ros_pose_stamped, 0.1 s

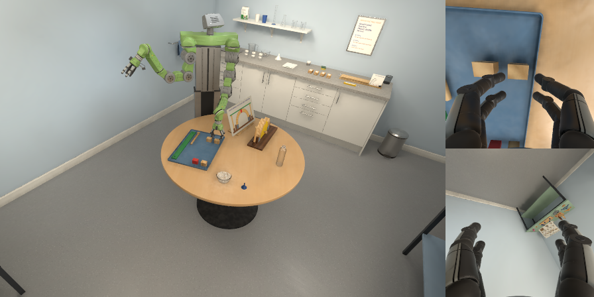R 267 -713 564, 24 -66 -71, 94 -3 34, 126, tips 18 -74 147, 18 74 147, -18 74 147, -18 -74 147. L 549 11 87, -1 -1 -100, 43 90 -1, 48, tips 18 32 146, 18 -32 147, -18 -32 147, -18 32 147. Base. Camera 2306 -318 1332, -77 17 -61, 17 98 6
right_pose: {position: {x: 0.2672, y: -0.7134, z: 0.5642}, orientation: {x: 0.704, y: 0.599, z: -0.132, w: 0.357}}
right_gripper: {position: 0.1261}
right_thumb: {thumb_x: 0.0184, thumb_y: -0.0739, thumb_z: 0.1467}
right_index: {index_x: 0.0184, index_y: 0.0737, index_z: 0.1467}
right_middle: {middle_x: -0.0184, middle_y: 0.0737, middle_z: 0.1467}
right_ring: {ring_x: -0.0184, ring_y: -0.0737, ring_z: 0.1467}
left_pose: {position: {x: 0.5485, y: 0.0111, z: 0.0866}, orientation: {x: -0.219, y: -0.976, z: 0.006, w: 0.004}}
left_gripper: {position: 0.0483}
left_thumb: {thumb_x: 0.0183, thumb_y: 0.0320, thumb_z: 0.1464}
left_index: {index_x: 0.0184, index_y: -0.0323, index_z: 0.1466}
left_middle: {middle_x: -0.0184, middle_y: -0.0324, middle_z: 0.1468}
left_ring: {ring_x: -0.0184, ring_y: 0.0325, ring_z: 0.1466}
base: {forward: 0.0000, left: 0.0000, turn_left: 0.000}

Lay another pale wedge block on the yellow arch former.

right_pose: {position: {x: 0.2672, y: -0.7132, z: 0.5643}, orientation: {x: 0.704, y: 0.599, z: -0.133, w: 0.357}}
right_thumb: {thumb_x: 0.0184, thumb_y: -0.0738, thumb_z: 0.1467}
right_index: {index_x: 0.0184, index_y: 0.0736, index_z: 0.1467}
right_middle: {middle_x: -0.0184, middle_y: 0.0736, middle_z: 0.1467}
right_ring: {ring_x: -0.0184, ring_y: -0.0736, ring_z: 0.1467}
left_pose: {position: {x: 0.5494, y: 0.0031, z: 0.0837}, orientation: {x: -0.236, y: -0.972, z: 0.000, w: -0.003}}
left_gripper: {position: 0.0488}
left_index: {index_x: 0.0184, index_y: -0.0330, index_z: 0.1461}
left_middle: {middle_x: -0.0184, middle_y: -0.0321, middle_z: 0.1469}
left_ring: {ring_x: -0.0184, ring_y: 0.0322, ring_z: 0.1466}
base: {forward: -0.0001, left: 0.0000, turn_left: 0.000}
